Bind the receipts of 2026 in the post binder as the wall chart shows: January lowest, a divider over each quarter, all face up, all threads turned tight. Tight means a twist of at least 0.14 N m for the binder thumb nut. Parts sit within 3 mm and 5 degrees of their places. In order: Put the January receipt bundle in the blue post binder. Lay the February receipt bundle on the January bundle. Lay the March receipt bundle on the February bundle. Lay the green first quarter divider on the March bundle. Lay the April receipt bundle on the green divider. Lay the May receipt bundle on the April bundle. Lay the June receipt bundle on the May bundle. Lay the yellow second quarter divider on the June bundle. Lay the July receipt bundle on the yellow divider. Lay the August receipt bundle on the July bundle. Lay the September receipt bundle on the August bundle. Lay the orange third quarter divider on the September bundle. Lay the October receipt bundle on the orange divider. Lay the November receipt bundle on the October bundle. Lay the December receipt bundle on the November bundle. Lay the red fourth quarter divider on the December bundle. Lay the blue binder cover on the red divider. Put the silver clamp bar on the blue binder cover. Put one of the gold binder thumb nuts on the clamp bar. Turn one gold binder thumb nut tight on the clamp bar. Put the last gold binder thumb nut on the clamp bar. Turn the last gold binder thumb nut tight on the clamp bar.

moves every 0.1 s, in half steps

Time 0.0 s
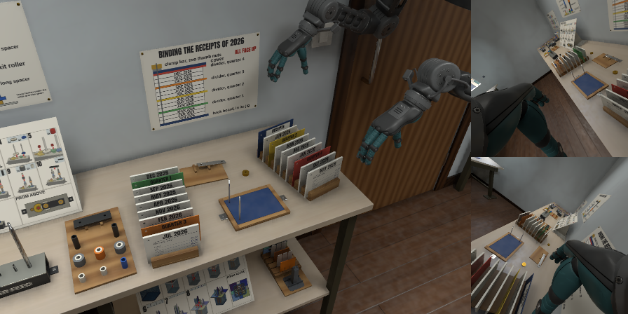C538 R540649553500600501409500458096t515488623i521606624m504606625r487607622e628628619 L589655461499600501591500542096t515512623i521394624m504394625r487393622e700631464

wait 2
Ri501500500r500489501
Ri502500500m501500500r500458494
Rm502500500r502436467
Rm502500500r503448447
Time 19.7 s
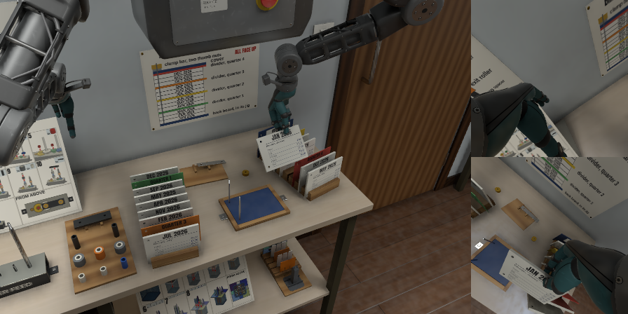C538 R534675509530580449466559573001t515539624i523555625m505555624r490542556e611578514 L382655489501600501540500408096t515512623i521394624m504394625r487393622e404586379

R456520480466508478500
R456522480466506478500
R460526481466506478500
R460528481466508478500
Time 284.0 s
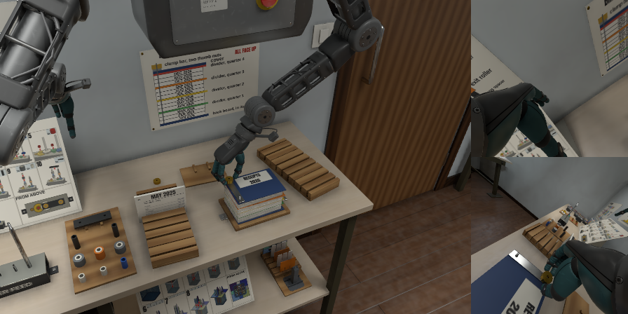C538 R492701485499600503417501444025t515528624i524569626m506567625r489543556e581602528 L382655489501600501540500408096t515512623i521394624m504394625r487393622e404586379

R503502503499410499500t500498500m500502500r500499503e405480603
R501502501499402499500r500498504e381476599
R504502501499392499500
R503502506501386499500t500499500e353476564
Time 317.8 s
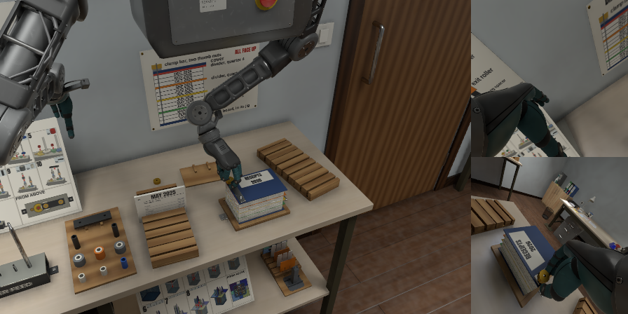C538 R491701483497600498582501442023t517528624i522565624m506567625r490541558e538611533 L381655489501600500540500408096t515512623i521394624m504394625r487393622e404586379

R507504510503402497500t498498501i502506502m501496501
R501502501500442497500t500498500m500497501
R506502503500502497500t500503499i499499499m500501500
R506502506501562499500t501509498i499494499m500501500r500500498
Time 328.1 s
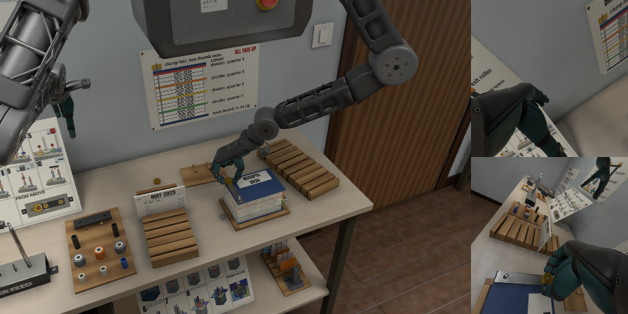C538 R492702484501600502400501504024t515528624i523565624m506569625r490544556e592604481 L382655489501600501540500408096t515512623i521394624m504394625r487393622e404586379

Ri499500500
R499500499500490500500i500499500
R499500499500476500500
R501500501500464500500
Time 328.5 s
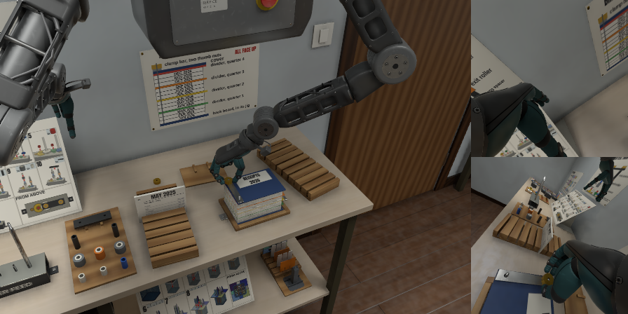C538 R492702484501600502400501499024t514527623i523565624m506568625r490544556e592605486 L382655489501600500540500408096t515512623i521394624m504394625r487393622e404586379

R501500501500462500500
R503500500500462500500t500501500
R501500499497464500500
R503502500499464499500
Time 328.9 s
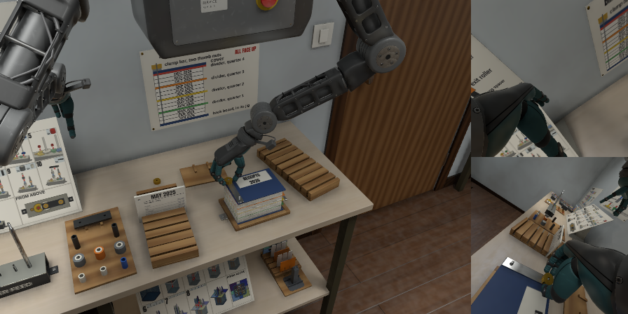C538 R492702484500600503404501470024t515528623i523565624m506568625r490544556e590606503 L382655489501600500540500408096t515512623i521394624m504394625r487393622e404586379

R501502501500464500500t500498501i500501500r500499502
R501500499500462500500r500499503
R501500501497464500500i500502501r500498504
R500500500499464499500t501499500i500502500m500501500r500498506
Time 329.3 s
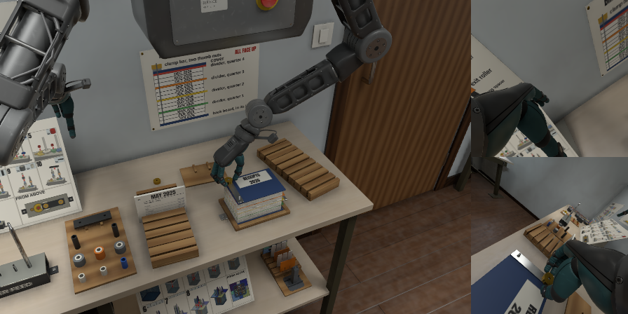C538 R492702484499600503415501447026t514526624i523566625m506568625r490542558e585605518 L382655489501600501540500408096t515512623i521394624m504394625r487393622e404586379

R500500500500464500500t501499500i500502500r500498506
R500500500500470500500i500502500r500499505
hold
Ri500501501r500500502
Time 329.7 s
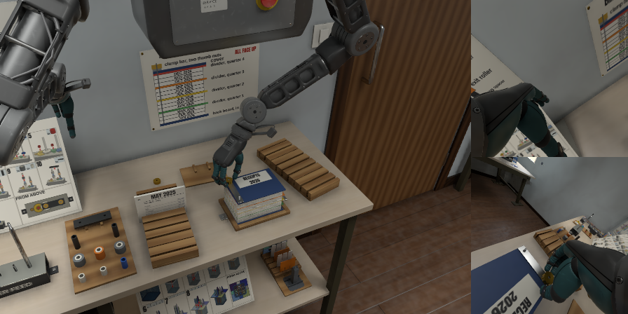C538 R492702484499600503427501432028t515525624i523568625m506569625r490540565e579605526 L381655489501600501540500408096t515512623i521394624m504394625r487393622e404586379

hold
hold
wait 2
Rt500501500i500498499m500499500
R497500500t500508499i500495499m500496499r500500499
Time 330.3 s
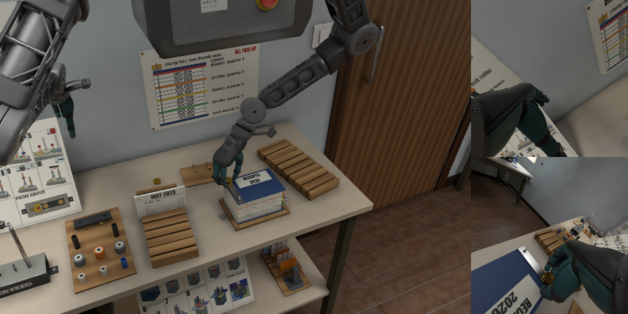C538 R492702484499600502427501432028t515525624i523568625m506569625r490540566e579605526 L382655489501600501540500408096t515512623i521394624m504394625r487393622e404586379

Rt500503500i500495500m500496500r500500501
Rt500503501m500496501r500500501
Rt500497501i500497501m500497501r500500501
Ri500501500m500495500
Rt500502499i500498499m500498499
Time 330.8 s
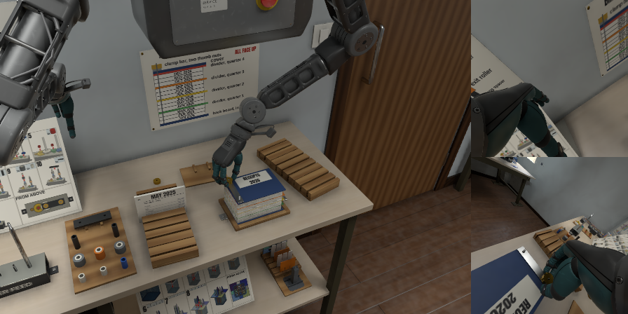C538 R491702484499600502427501432022t515527625i524564626m506563626r490540567e579605526 L381655489501600501540500408096t515512623i521394624m504394625r487393622e404586379

Rt501517495i499492497m500493496r500500498
Rt503530489i498486495m499487493r500500497
Rt503527490m499487494
Rt503523492i498488496m499488495r500500497
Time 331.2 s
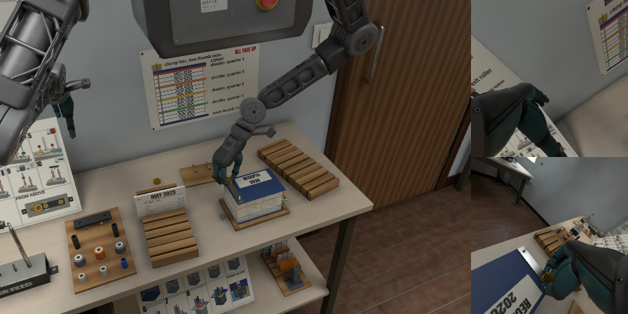C538 R492702484499600502427501432016t515531624i523562625m506563624r490540564e579605526 L382655489501600501540500408096t515512623i521394624m504394625r487393622e404586379

Rr500500497
hold
Rr500500497
hold
R500500500500506500500
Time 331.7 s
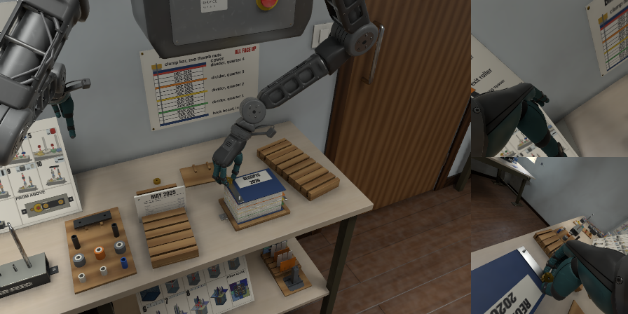C538 R492702484499600502427501432016t515531624i523562625m506562624r490540560e579605526 L382655489501600501540500408096t515512623i521394624m504394625r487393622e404586379

R500500500500520500500r500501497
R500498500500530500500
R500498500500532500500
R500498500500530500500t502523491r500501499
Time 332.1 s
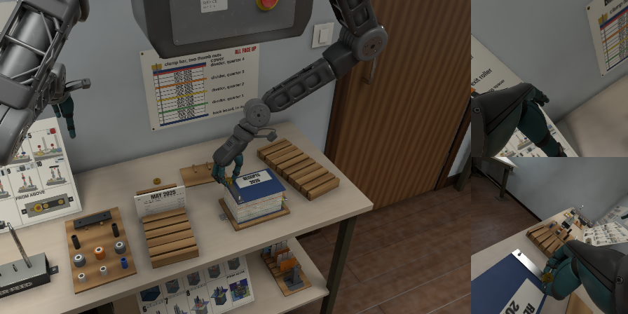C538 R492702484500600502415501447016t515531624i523562625m506562625r490541557e584605520 L382655489501600501540500408096t515512623i521394624m504394625r487393622e404586379

R499498501500526500500
R499498501500524500500
R497498500501522501500
R497498500501520501500
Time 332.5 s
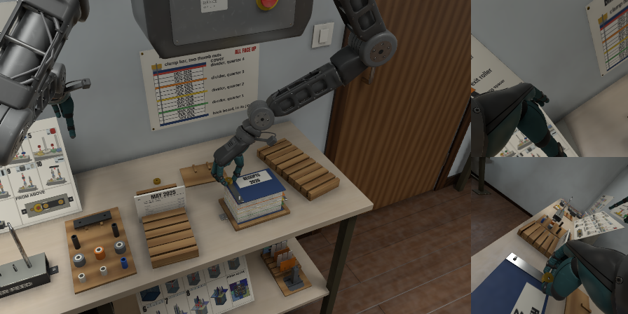C538 R492702484500600502407501462016t515531624i523562625m506562625r490542556e588606511 L382655489501600501540500408096t515512623i521394624m504394625r487393622e404586379

R497498500500520500500
R497498500500520500500
R497498500500520500500t502525491i498487496r500501499
R497498500501520501500t503527490i498487495m500488495
